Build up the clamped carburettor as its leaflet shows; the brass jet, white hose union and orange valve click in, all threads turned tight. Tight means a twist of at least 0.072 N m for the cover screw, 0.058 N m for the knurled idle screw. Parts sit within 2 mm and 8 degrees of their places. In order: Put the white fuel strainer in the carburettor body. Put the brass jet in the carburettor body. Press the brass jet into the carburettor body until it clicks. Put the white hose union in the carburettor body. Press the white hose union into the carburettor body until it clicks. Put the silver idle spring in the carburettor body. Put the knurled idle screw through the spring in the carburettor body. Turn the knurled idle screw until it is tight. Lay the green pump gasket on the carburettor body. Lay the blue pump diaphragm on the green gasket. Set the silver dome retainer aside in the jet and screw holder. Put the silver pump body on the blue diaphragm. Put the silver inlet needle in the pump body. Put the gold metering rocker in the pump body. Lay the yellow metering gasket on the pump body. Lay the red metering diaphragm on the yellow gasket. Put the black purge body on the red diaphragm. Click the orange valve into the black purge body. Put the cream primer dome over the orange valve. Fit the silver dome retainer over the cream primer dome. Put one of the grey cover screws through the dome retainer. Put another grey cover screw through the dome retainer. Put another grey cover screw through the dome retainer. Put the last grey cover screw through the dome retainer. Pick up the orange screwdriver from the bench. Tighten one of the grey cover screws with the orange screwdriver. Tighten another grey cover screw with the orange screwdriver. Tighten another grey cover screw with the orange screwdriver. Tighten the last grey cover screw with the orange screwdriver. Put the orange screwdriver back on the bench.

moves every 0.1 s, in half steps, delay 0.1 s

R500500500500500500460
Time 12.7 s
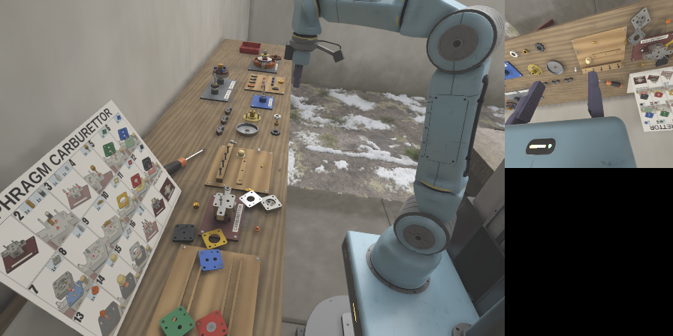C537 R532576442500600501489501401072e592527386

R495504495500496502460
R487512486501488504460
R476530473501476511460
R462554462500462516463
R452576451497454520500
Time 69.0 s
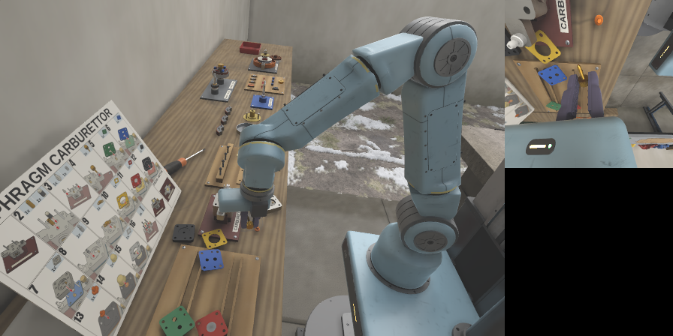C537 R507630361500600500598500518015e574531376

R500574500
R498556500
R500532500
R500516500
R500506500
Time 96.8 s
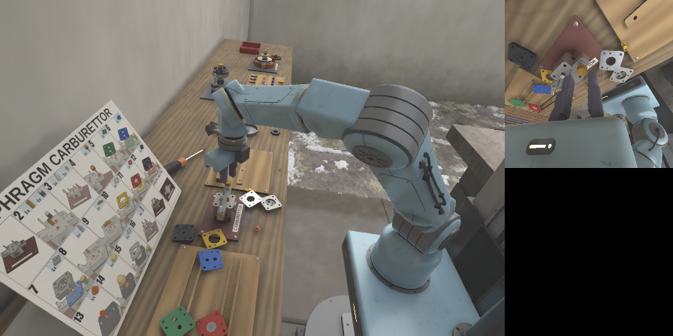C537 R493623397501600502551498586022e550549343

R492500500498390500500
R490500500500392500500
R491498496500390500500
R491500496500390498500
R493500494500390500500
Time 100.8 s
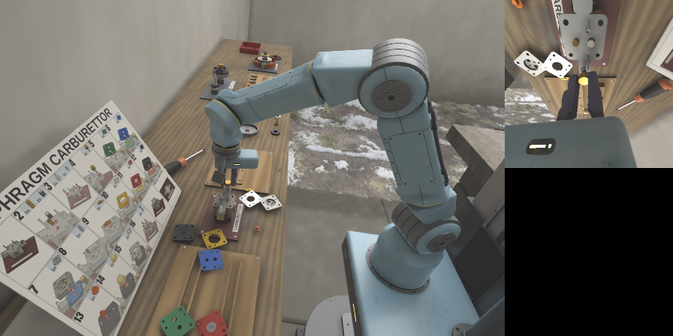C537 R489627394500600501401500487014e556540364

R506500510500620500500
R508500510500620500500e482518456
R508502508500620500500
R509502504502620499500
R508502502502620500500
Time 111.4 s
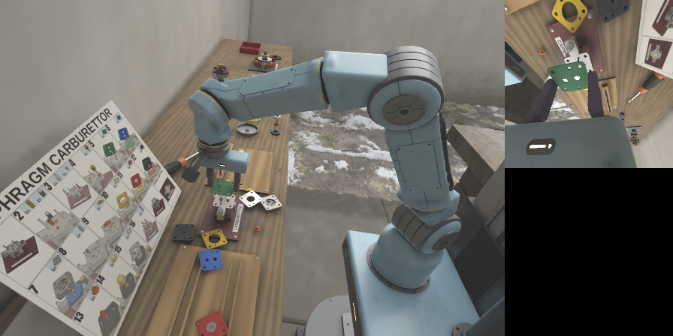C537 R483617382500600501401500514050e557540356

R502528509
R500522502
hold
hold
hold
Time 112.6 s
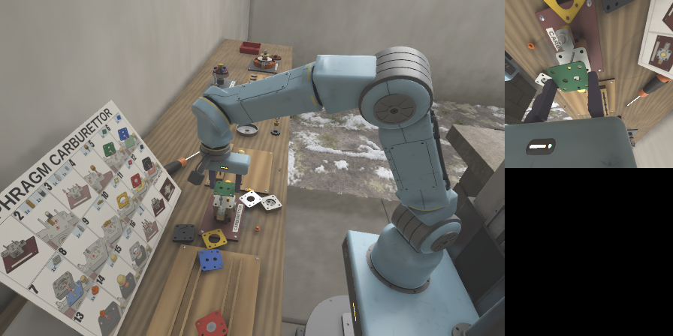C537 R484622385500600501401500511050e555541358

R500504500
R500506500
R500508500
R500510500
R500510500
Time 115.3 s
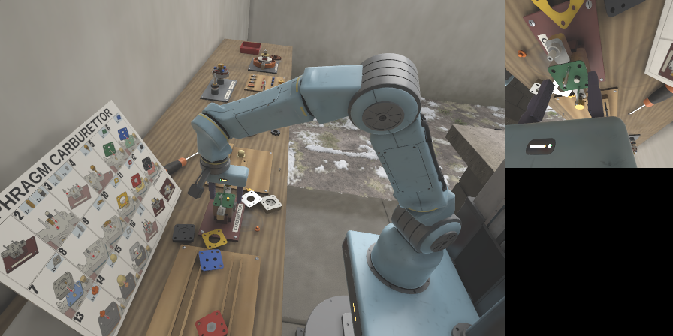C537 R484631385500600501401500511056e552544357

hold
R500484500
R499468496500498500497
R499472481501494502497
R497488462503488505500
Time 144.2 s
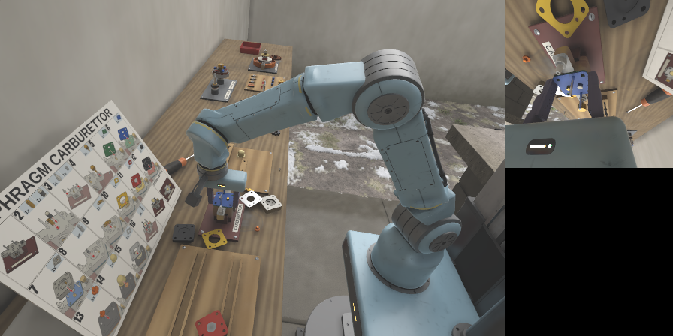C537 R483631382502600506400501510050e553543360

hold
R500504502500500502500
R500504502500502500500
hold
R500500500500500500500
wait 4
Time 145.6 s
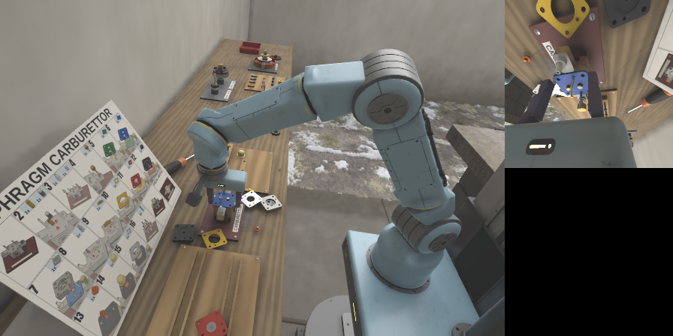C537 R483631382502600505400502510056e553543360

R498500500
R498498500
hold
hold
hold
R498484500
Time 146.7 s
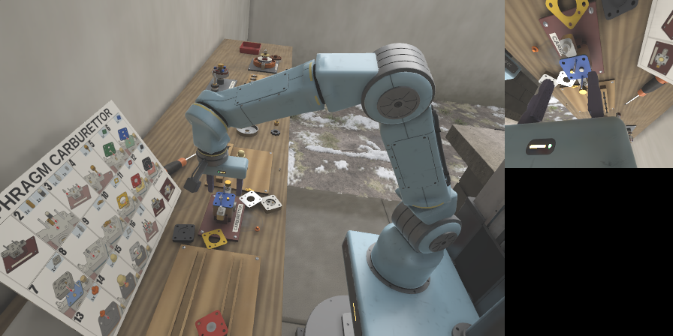C537 R483621382502600505401501512056e556541360

R535492544503540497500
R542500554503552497500
R547504559503556497500
R547508559503556497500
R544514554501552496500
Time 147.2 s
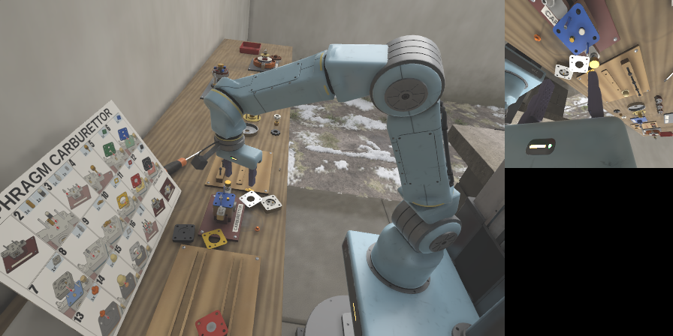C537 R494619395507600506415503552056e560538362

R539522549501546496500
R527532533500534498500
R516542520500522498500
R508548510
R503552505
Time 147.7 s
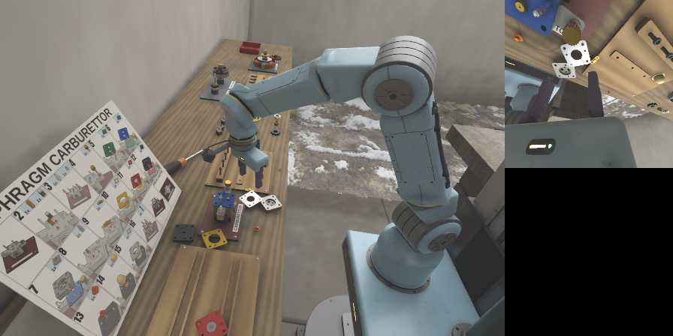C537 R502628405511599504436504577056e558539364

R501548502
R502542500
R502524499
hold
R500500500
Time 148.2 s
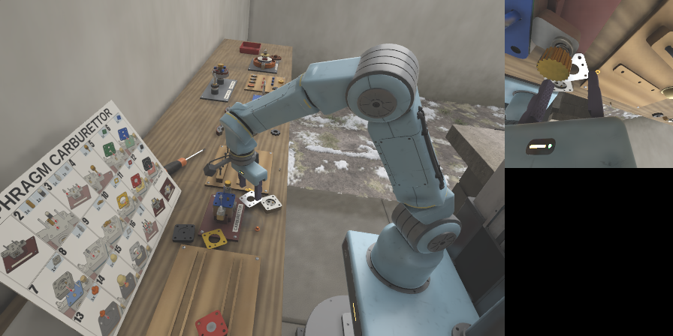C537 R502638405511599504436504577056e553542364

hold
hold
hold
R504512501500502500500
R508524502
R506528501
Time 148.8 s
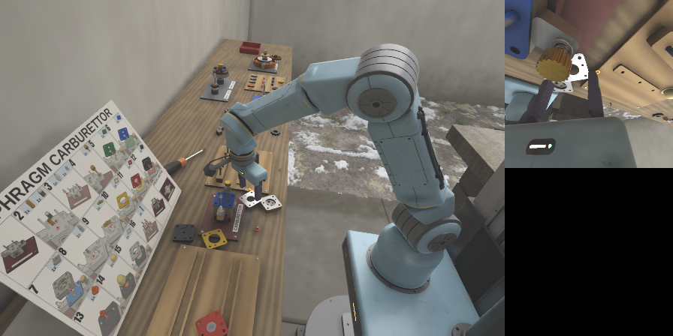C537 R503639405511599504437504577056e553542364

R504524501
R504518499
R502510499
R500504498
hold
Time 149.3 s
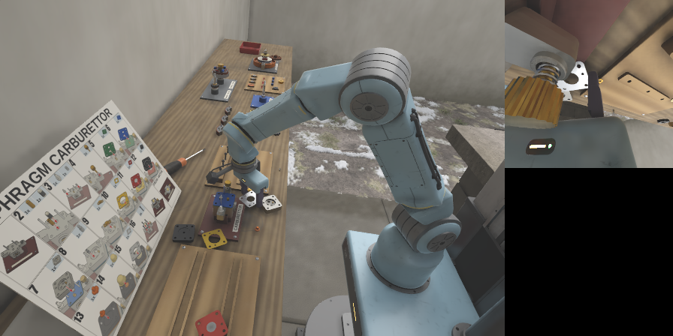C537 R504644405511599504437504577056e551544364

hold
R500500500498500500491
hold
R500500500500500500500
hold
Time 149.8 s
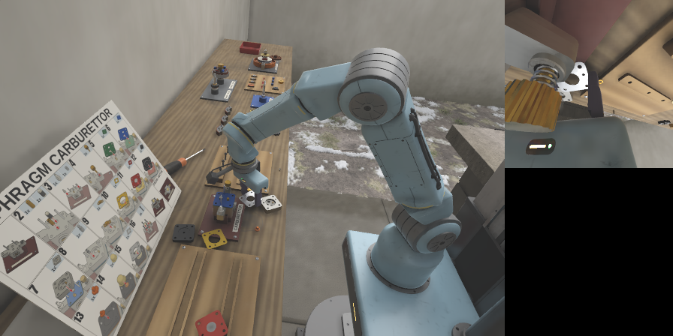C537 R504644405511599503437505577050e551544365

hold
hold
R500486500
R499472506
R502472525499500504500
R508484549499500506500
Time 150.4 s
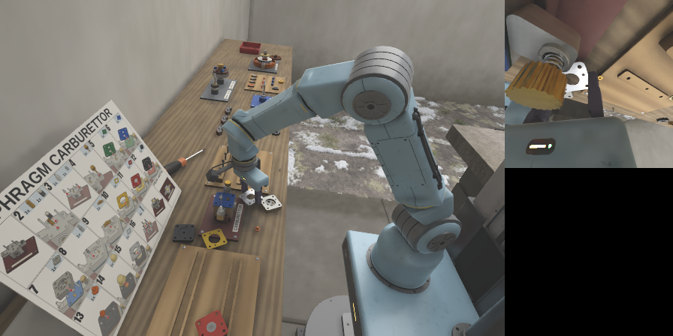C537 R504641406511599503437504577050e552543365

R516494576500500508500
R520498594500500510500
R522502594500502510500
R520504585500502510500
R512512559
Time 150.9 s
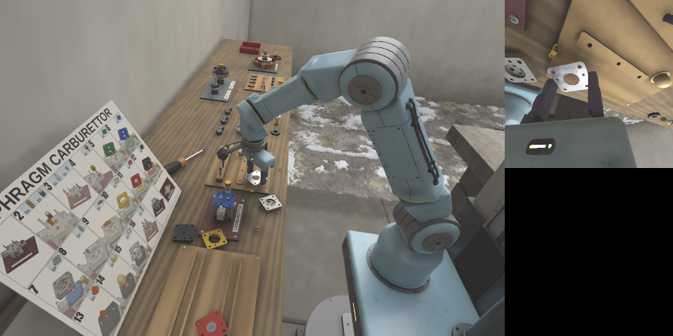C537 R508640426503600502437500578050e553542376

R506520532499500504500
R501520513
R501514502
R500508498
hold
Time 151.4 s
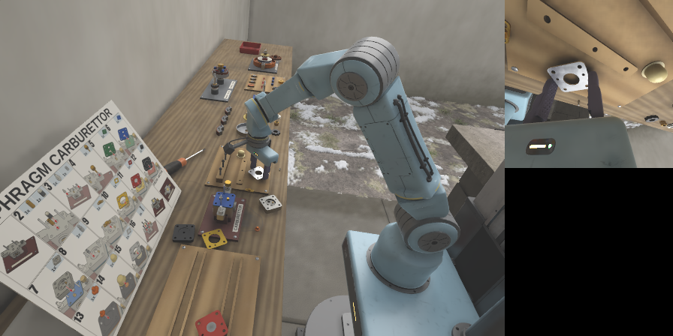C537 R510644434500600501437499578050e552544382

hold
hold
R500500500500500500508
hold
hold
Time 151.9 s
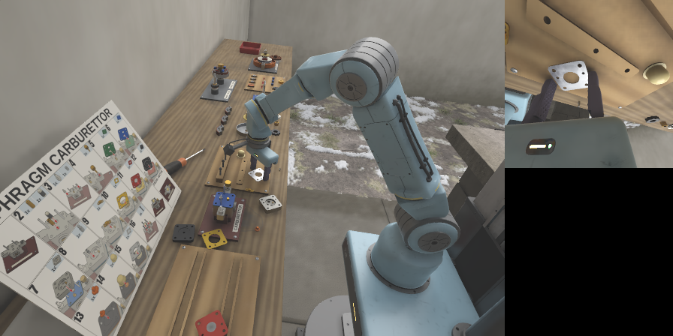C537 R510644434500600502437498578056e552544382

hold
R500498500
R498498501
R498498501
hold
hold
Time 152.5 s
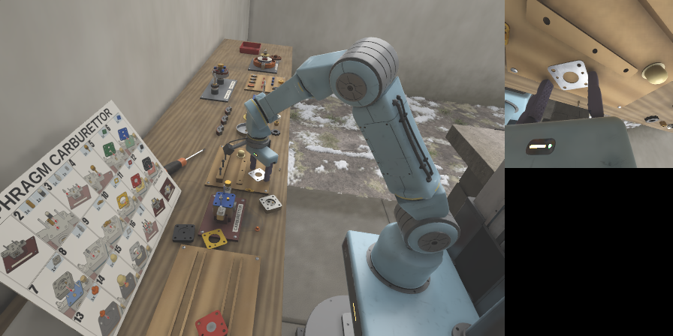C537 R510644435500600502437499578058e551544383

R500484500
R500470498
R505468487500502500500
R509478471500506500500
R519482447500512500500
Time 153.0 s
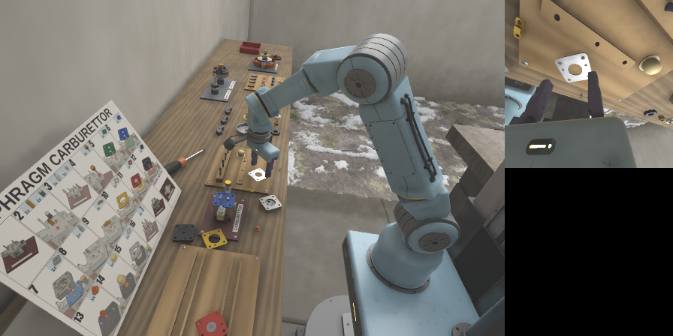C537 R510638433499600502438498579058e554542381

R527486424500516498500
R531486409500520498500
R531488407498520500500
R530494421498516500500
R524504438498514500500
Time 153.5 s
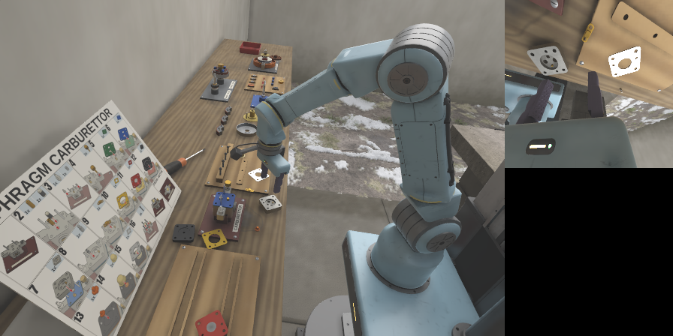C537 R518635411500600501451499587058e566535369

R511516466
R503522486
R501516496500500498500
hold
R500500502
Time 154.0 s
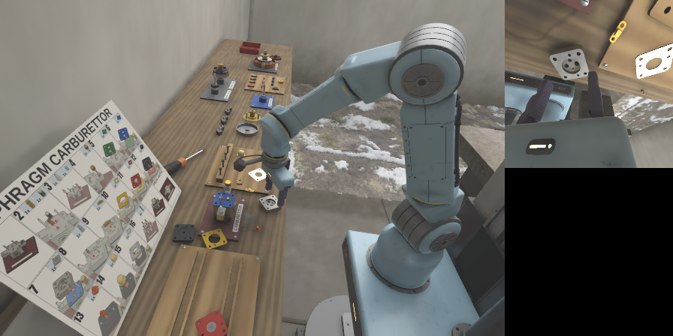C537 R520638404501600501456499590058e568533365

hold
R500502500
R500512500
R502524500500500502500
R500528500
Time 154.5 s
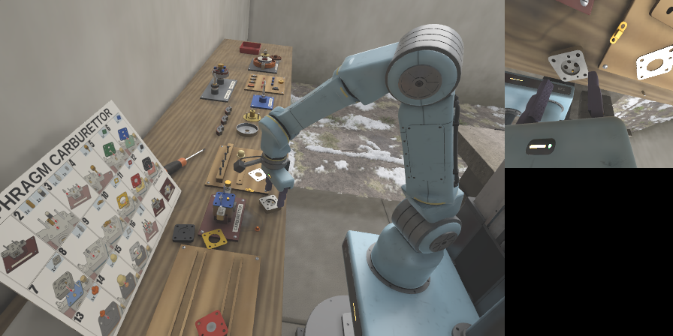C537 R520640405501600501456499590058e567534365

R500524500
R500516498
R502508499
R500504498
hold
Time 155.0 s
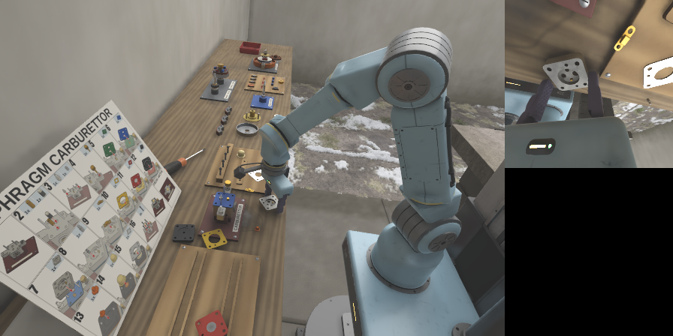C537 R520645404500600501456499590058e564535366

R500500500
R500498500500500500488
R500500500
hold
hold
hold
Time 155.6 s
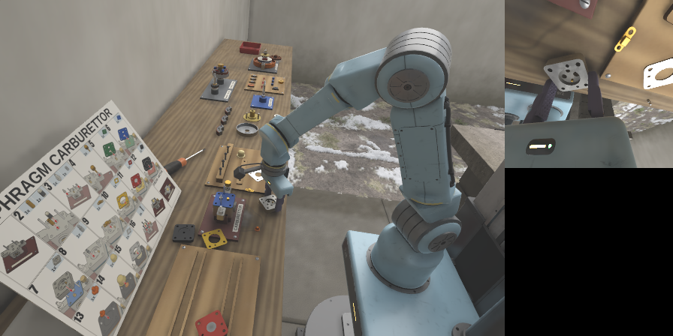C537 R520645404500600501456499590050e564536366

R500500500500500500495
hold
hold
R500484500
R500468498
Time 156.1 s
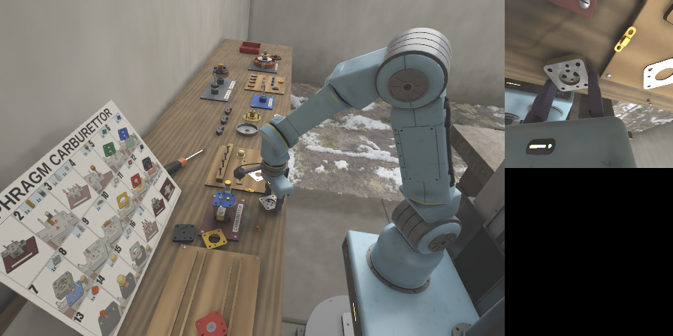C537 R520645404500600501456499590050e564536366

R493458496500494500500
R482454489500486500500
R462450480500470500500
R443448471500454500500
R430450466500446500500
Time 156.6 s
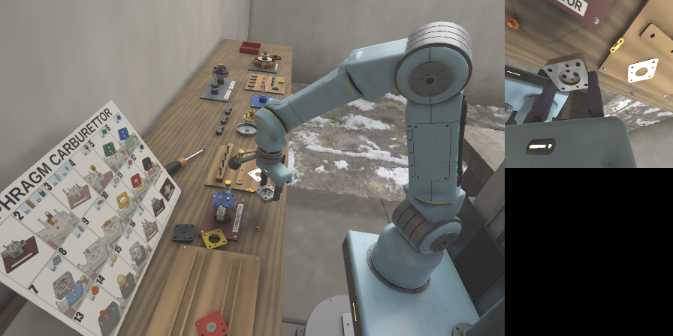C537 R514632401500600501441499581050e570533365

R427452463500442500500
R427454463500442500500
R427454463500442500500
R428456466500444502500
R434462467500448502500
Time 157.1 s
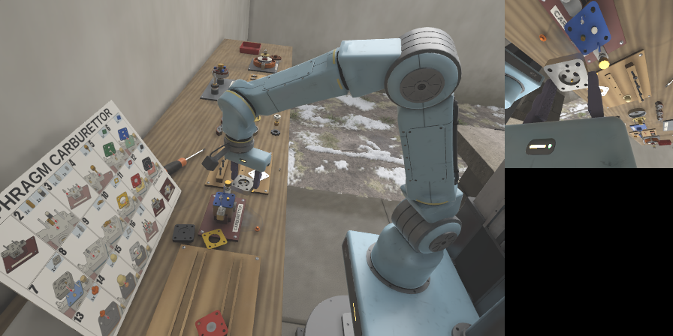C537 R494619391500600501408499539050e566535364

R449478475500458500500
R465496483500472500500
R482516491500484500500
R495528497
R500520500
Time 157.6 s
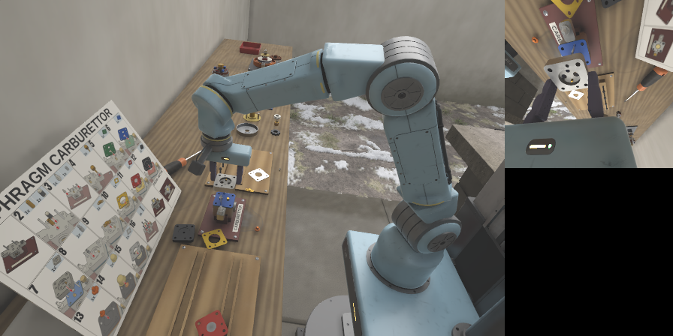C537 R484617386500600501401499511050e559539364

R500506500
hold
R500500500
hold
R500502502
R497504503500500502500
R498506501
R500506500
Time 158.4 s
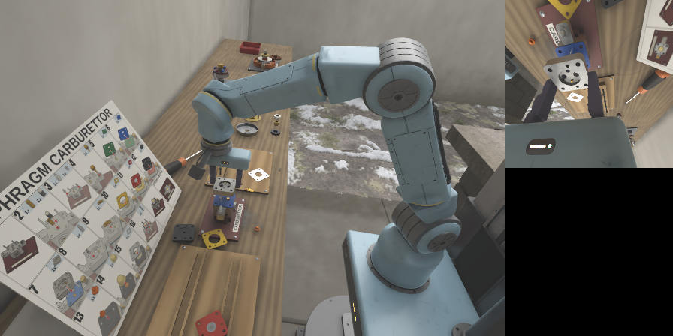C537 R484620387499600500401499511050e558539364

R500504500
R500504500
R500508500
R500510500
R500514500
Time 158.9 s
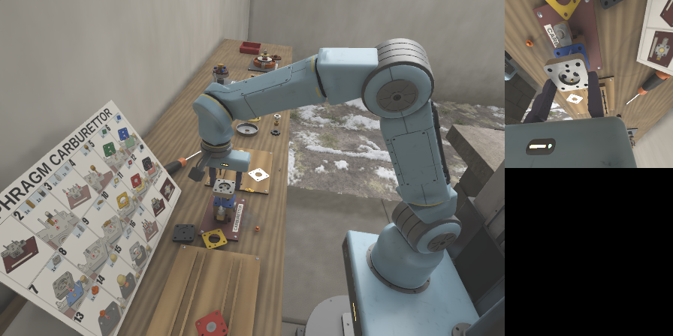C537 R484621387499600500401499511050e557540364

R500512500
R500512500
R500510500
R500510500
R500510500
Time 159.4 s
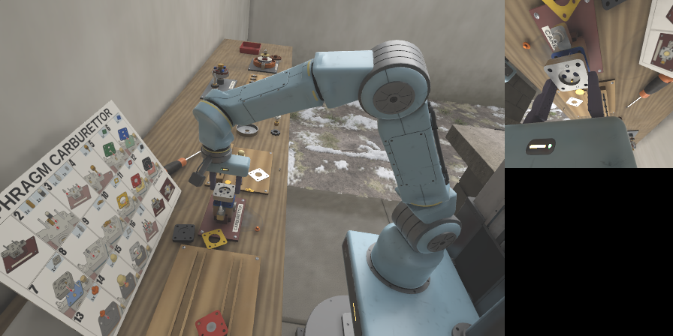C537 R484625387499600500401499511050e556540364

R500510500
R500506500
R500504500
R500506500
R500508500
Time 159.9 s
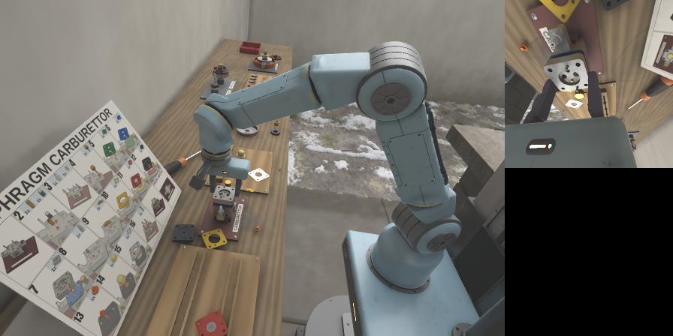C537 R484627387499600500401499511050e555541364

R500508500
hold
hold
hold
R500500500500500500510
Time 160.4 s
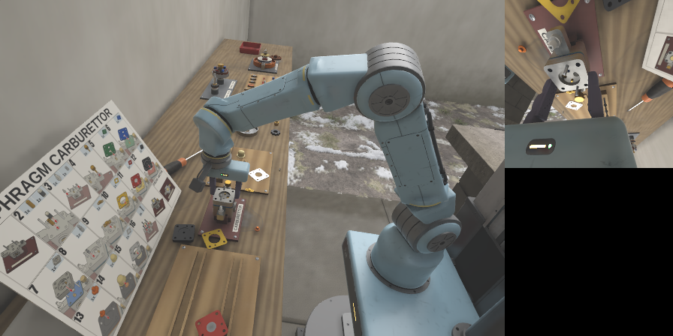C537 R484628387499600500401499511050e555541364

R500500500500500500506
hold
hold
hold
R498498501
hold
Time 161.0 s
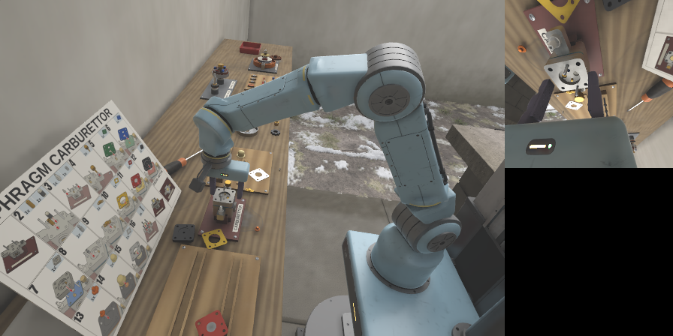C537 R484628387499600500401499511056e555541364

hold
hold
R500482498
R500464500500500500460
R505460503500498500460
R511468513500492500460
